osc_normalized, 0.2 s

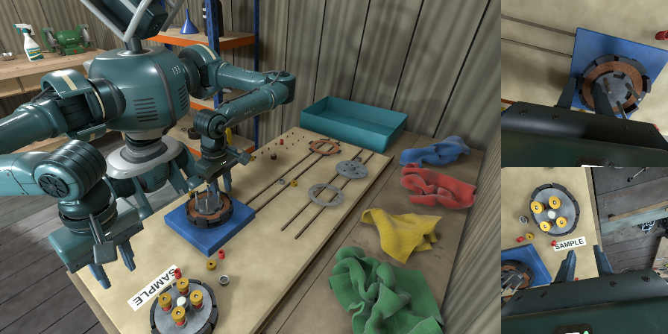R 463 -354 164, -1 -1 -100, 0 -100 1, 34. L 375 -24 88, 2 8 -100, 0 -100 -8, 33. Base. Camera 822 -421 567, -54 63 -56, 76 65 -1

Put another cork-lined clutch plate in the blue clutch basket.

[0.000, 0.000, 0.000, 0.000, 0.000, 0.000, 0.39, 0.000, 0.000, 0.000, -0.002, -0.007, 0.000, 0.25, 0.000, 0.000, 0.000]
